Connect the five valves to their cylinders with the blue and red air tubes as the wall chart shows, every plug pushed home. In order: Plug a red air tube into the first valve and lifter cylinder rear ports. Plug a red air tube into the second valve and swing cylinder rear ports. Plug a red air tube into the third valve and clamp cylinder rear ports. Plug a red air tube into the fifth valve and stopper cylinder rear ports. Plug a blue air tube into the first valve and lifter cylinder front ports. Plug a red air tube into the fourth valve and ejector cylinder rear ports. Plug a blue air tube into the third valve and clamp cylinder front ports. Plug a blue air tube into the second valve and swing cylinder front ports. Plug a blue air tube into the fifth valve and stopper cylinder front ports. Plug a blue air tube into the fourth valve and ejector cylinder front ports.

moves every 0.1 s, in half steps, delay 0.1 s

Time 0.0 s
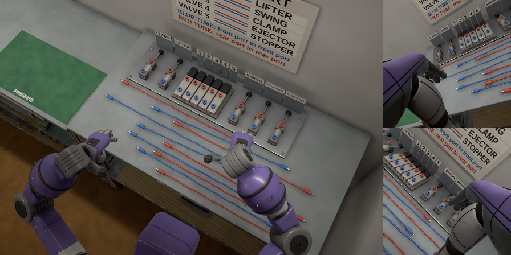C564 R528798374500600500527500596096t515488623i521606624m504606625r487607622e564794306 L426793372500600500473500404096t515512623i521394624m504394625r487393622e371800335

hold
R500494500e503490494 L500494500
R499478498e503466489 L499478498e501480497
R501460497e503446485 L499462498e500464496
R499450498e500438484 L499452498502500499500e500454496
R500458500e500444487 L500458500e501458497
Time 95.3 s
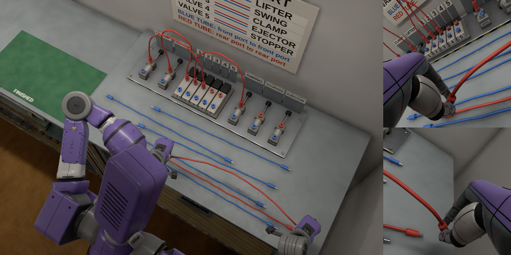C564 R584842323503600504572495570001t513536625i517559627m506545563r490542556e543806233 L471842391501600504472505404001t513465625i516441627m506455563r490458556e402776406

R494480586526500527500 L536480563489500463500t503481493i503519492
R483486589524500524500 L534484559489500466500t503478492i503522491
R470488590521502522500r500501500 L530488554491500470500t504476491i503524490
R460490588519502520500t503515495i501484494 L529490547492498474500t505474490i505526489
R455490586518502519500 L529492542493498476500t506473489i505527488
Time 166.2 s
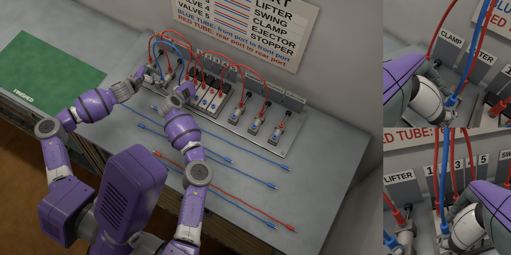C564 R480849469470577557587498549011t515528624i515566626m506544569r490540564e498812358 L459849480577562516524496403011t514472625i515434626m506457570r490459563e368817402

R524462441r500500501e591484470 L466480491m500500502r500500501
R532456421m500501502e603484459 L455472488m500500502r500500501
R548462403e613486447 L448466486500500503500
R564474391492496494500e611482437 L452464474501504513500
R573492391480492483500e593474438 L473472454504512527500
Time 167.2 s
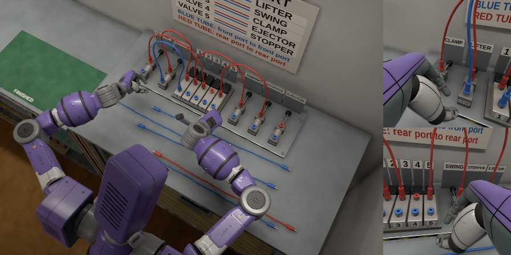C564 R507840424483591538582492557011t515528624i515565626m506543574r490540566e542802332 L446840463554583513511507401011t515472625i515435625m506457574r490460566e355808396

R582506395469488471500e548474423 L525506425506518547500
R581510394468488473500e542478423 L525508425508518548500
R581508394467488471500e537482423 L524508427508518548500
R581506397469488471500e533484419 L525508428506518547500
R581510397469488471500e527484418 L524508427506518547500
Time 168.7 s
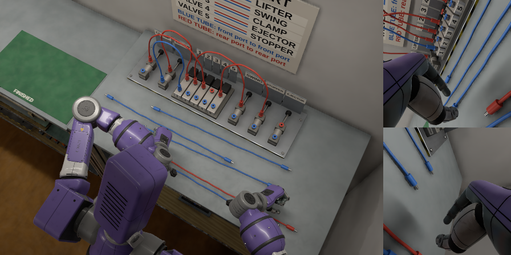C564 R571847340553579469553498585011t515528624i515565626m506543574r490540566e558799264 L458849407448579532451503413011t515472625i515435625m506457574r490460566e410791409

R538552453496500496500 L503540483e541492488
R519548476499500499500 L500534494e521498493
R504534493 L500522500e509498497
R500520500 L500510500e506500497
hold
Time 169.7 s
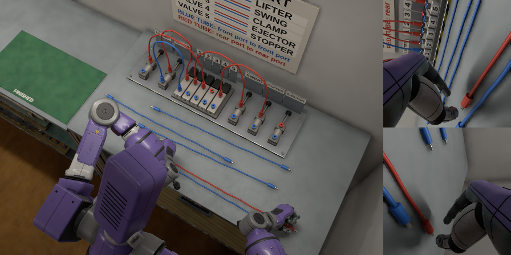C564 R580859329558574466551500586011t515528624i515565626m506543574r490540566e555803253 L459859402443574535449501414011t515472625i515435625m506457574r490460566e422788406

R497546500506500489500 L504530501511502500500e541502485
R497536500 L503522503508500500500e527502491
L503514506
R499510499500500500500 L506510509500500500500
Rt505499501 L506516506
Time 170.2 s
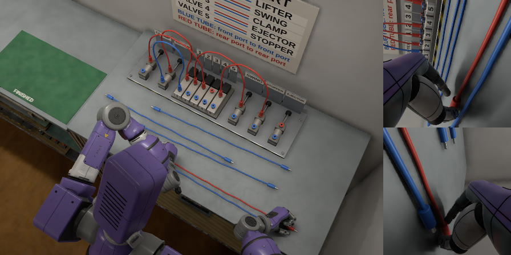C564 R579867329563570468551493586010t511529624i515565626m506543574r490540566e556805257 L459865403442570541448508415011t515472625i515435625m506457574r490460566e430789403

L503520503
Rt506499501
R501508499t507499501 L499508501
Rt508499501i500499499 Lt506500500i500501500
Rt509498501
Rt506504501i501494500 Lt505495500i501505500
Rt504504500i500496500 Lt504495500
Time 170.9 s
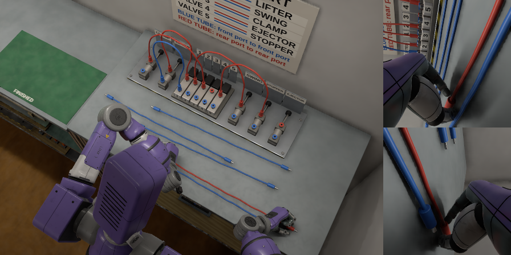C564 R579867329564570468551493586009t511530624i515565625m506544574r490540566e556805257 L460867404442570541448507415011t511471624i515435625m506457574r490460566e430790404

Rt504505500 Li501505500
Rt504507500i501493500 Lt504495500i501507499
hold
Rt504506500i501493500 Lt503496500i501508499
Rt503502500i501492499 Lt503495500
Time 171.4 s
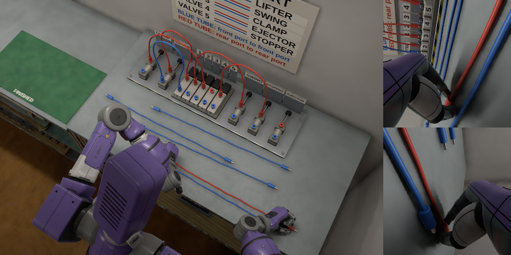C564 R579867330564570468551492586003t512535625i515562627m506544574r490540566e556805257 L460867404443570542448508415005t512467624i515437626m506457574r490460566e430790404

Rt504509497i502487496m500500499r500500499 Li501508499
Rt505518493i504478491m500500497r500500497 Lt503495500i501509499
Rt505525490i505472487 Lt503496499i501508498
Rm500500497r500500497 Lt504487496i503517494m500500498r500500498
Ri505472488m500500497r500500497 Lt505479491i505525489m500500497r500500497
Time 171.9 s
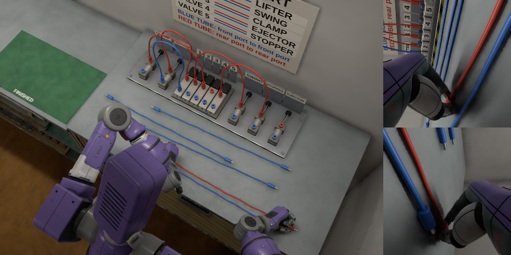C564 R579867330564570469551492586000t513537624i515560626m506544572r490540564e556805257 L461867404443570542448508415002t512465625i515439627m506456574r490460566e430790403

R499506496499502504500m500500497 L499504499497500500500t505477490i505528487
R497496497501502507500m500500497r500500497 L500494497494500497500t505477491m500500497r500500497
R499482499503504511500 L500480497492496491500m500500497r500500497
R499470501507508516500m500500497r500501497 L501470499490492487500m500500497
R500464503512516519500t504517494i503479492m500500497r500501497 L501466501490486481500t504482493i502520492m500500497r500500497e465468506
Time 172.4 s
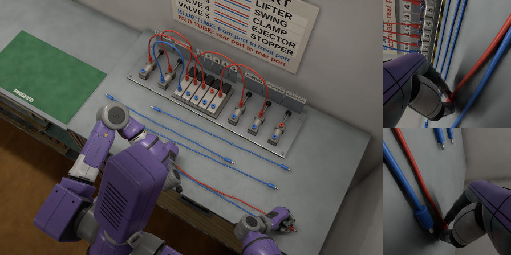C564 R579866329561573468553493585000t512537624i517559626m506544568r490541560e556804255 L461865404444573539449507414000t512463624i518441626m506456570r490459562e428789404

R500464503515522521500t503510497i501486495m500500497e499494493 L501464501489480477500t504489497i500513496m500500497e467458501
R501460501517526523500t504510497m500500497r500501498 L501460501486478474500m500500497r500499497e463458499
R501454501519524523500t504512496i499485494m500501498 L500454503486480471500t505487496i500514495m500500497r500499497e452464502
R501460499521516524500t505512496i501487495r500501499 L499460501488486470500t504488496i501513495m500500497e442476506
R503456500524508527500t504513496i502488496 L499458501488492467500i502513496m500499498r500499498
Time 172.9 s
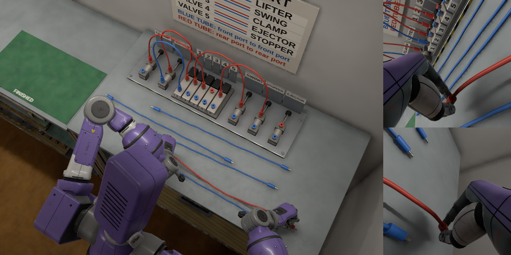C564 R578856330540587470569493573001t513535625i516558626m507544563r490542556e555802252 L461856404456587523465507407001t513464624i516441626m506456565r490459558e418780405

R503456503526502527500t503514496 L500456503488498464500t503487496i502512496m500499498
R504460510526500527500 L504460507486500463500
R507462521528500529500 L510462516486500463500
R508466531528500529500 L515466524486500463500
R511468540528500529500 L519468531486500463500
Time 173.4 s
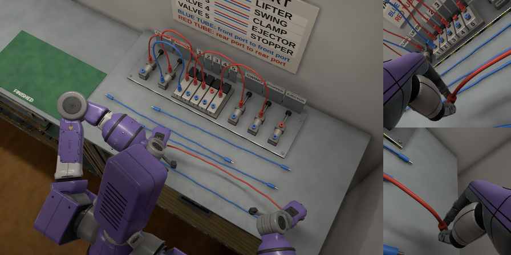C564 R578845334514599493573495569001t514535625i516559626m507545563r490543556e551802244 L464845405488599510470506405001t514464624i516441626m506455563r490458556e394778407

R509470547528500529500 L522472537486500463500
R505474557528500529500 L528474540486500463500
R499476565528500529500 L533478540488500462500t502486496i502514495r500499500
R489480572526500527500 L539480537488500462500t502484495i503517494
R477484580528500526500t502513496 L543484536486500463500t502481493i503519493
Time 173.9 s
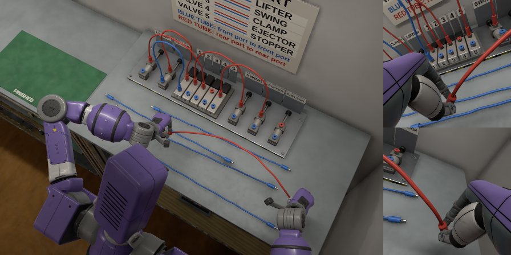C564 R579839347491598515574497568001t514535625i516559626m507545563r490543556e553801249 L471838413517599499471504404001t514464624i516441626m506455563r490458556e382783406

R465488584528498526500t502514495i501486495 L548486532488500464500t503479492i504521492
R456490584524498524500 L549492525489500469500t503477491i504523490
R448492581521498522500t503517494i503483494 L549494519491500470500t504475490i505526489
R442494578519498520500t503515495i503485495 L548494515489500472500i502526488
R439496575519498520500t503516494i503484494e511492545 L545496509491500473500
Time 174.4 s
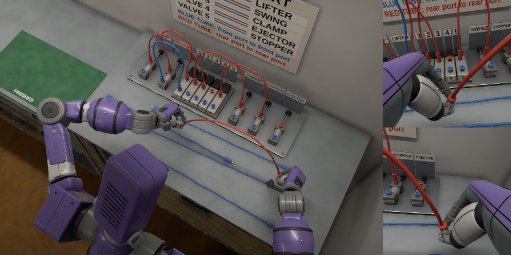C564 R569835369469588535573499568001t513536624i516559626m507545563r490543556e557798260 L485835420545589489472502404000t511463624i516442626m506455563r490457556e380789407

R435496574519498520500t503513496i501487496e510492548 L545496506492500474500t507476490i505525489
R434498572518498519500e509494550 L544498505492500474500t507478491i504523490
R434500567518500519500e508498551 L540502504492500474500t506480493i503521492
R447498557514500514500e508504543 L534500503493498479500t506482493i504519492e514514503
R462498545510498510500t502513496e501502538 L528498506496498487500t505489497i502513496e515508505
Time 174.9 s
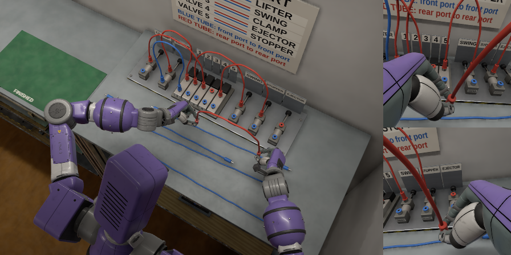C564 R552834389454575548573500569001t513535624i516559626m507545563r490543556e560797273 L497834422564575482472500404000t512463624i516441626m506455563r490457556e383795409

R481500532 L521498507e514500503
Lt504488496e507500502
L501500501
hold
hold
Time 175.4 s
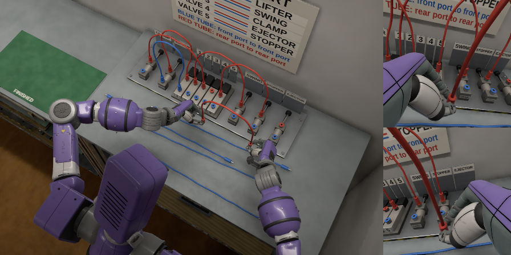C564 R546833396451571551572500569001t513535624i516559626m507545563r490543556e560796279 L501833423568571481473500404001t514464624i516441626m506455563r490457556e386796409

hold
hold
hold
hold
Lt501488496
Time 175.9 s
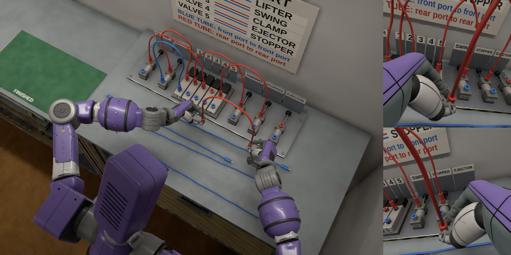C564 R546833396451571551572500569001t513535624i516559626m507545563r490543556e560796279 L501833423568571481473500404001t514464624i516441626m506455563r490457556e386796409

hold
hold
hold
hold
hold
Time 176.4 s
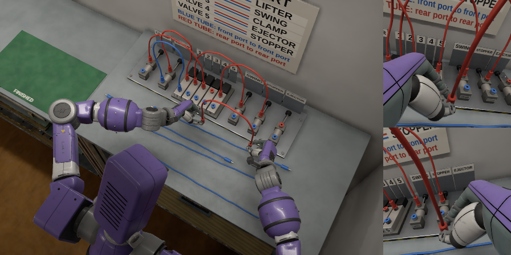C564 R546833396451571551572500569001t513535624i516559626m507545563r490543556e560796279 L501833423568571481473500404001t513464624i516441626m506455563r490457556e386796409

hold
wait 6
R504500504500502500500 L501500507500494500500
R511502509500506500500 L500502514500488500500
R521504513500510500500 L502504523500480500500
R527504516499512499500 L502506528500474500500
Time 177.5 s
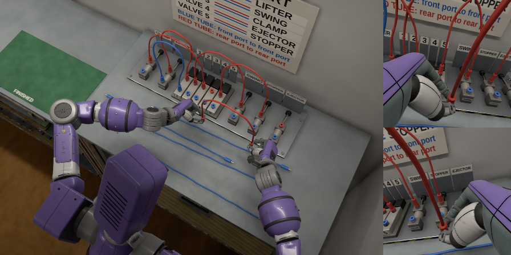C564 R548834397452571552574500567001t513535624i516559626m507545563r490543556e560796280 L501833425569571485478500402001t513464624i516441626m506455563r490457556e387796409

R531504520497512500500 L504506533500468500500
R532506522497514500500 L504506535500466500500
R534506520500514500500 L504504535499466501500t501487496i503515495
R532506519500514500500 L504506535499466501500t501488496i503514495e537500503
R532506519499514499500 L504506535500466500500e541496502
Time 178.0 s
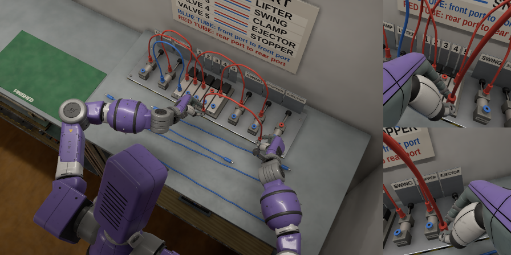C564 R556835402458571556581501559001t513535624i516559626m507545563r490543556e560797285 L502835434570571504506499400001t513464624i516441626m506455563r490457556e394798410

R534506520497516500500 L504506535500466500500i501513495
R532502522499514499500 L505502534500466500500
R532506522499514499500e497492525 L505508534499466501500
R531506523499514499500e497496528 L506506535499466501500t504486496i502514495
R531506523500514500500e497500528 L506506535500466500500t504487496i502512496
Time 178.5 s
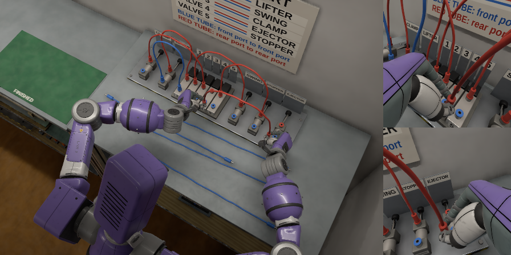C564 R566836408467573560588501547001t513536624i516559626m507545563r490543556e560797292 L503836445565571526539498408001t511464624i516442626m506455563r490457556e407798410

R531508523497514500500 L506508535500466503500t504486496i502514496
R529502525499516499500 L511504537501466501500t504487496i502512496e560502490
R528506526499516499500 L514508534500466500500t504486496i503514495e564498486
R526510527500514500500 L515510533500466500500t503488496i502513495
R524510530497514500500 L518510533499466501500t503485495i502515494
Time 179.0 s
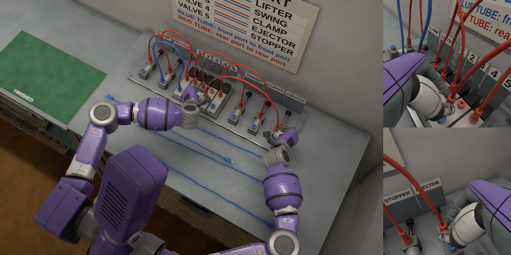C564 R573838414474573563593502536001t513536624i516559626m507545563r490543556e559797299 L505838454555572542562498422001t512464624i516441626m506455563r490457556e419799408

R522512531497514500500 L521510533499466501500t504483494i502517493
R521510533499514499500t503514496i502486495 L522510531500466500500t505480493i504520492
R519512531499514499500t503513496i502487495 L522512529501468501500t505478492i504522491
R516512529500510500500t503514496i502486495 L519512526501480501500t506476491i504524490
R514514526t503513496i501487496 L514512523t506476490i502525489
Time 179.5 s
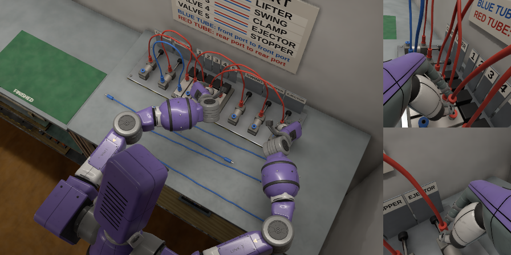C564 R579841422482575564597502525001t513535624i516558626m507545563r490543556e556798309 L510841463540573555582498443000t511463624i519442626m506455563r490457556e439802400

R508514517 L508514517501498499500i502525489
R504512510 L504512510t507479492i504522491
R503508503 L503508503t506486496i502515495
Lt506489497i501512496
hold
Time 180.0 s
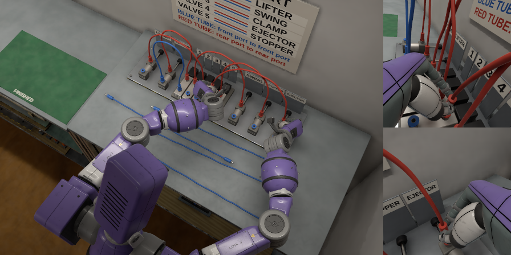C564 R580844425482574564597502524001t513535624i516559626m507545563r490543556e554800314 L512844466539573556583498444000t511463624i518441626m506455563r490457556e445805396

hold
hold
hold
R501504499503500500500 L500504500496500496500
R501508499506500500500 L499508499493500493500
